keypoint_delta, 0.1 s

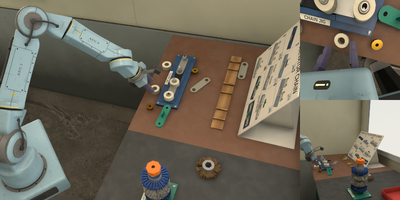R -99 1012 942, 48 87 4, 8 0 -100, 49. Base. Camera 1056, -8 75 66, 99 10 0

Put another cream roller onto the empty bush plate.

R503506500 B500500500
